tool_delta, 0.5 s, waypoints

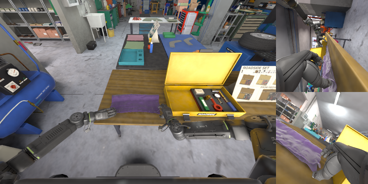R 159 581 341, -20 84 51, -1 -52 86, 51, tips 13 8 105, 18 71 105, 3 71 105, -11 71 102, -24 73 92. L -185 580 325, 37 66 66, -92 38 14, 50, tips 13 -8 105, 17 -71 105, 4 -70 105, -11 -71 103, -24 -73 92. Base. Head 0 48. Camera 1422, 0 74 67, 100 0 0

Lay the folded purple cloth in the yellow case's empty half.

R509554470550495463499t500499499i500500500m500500500r500500500l499500500 L441465483473540498500t500500500i500500500m500500500r500500500l500501500
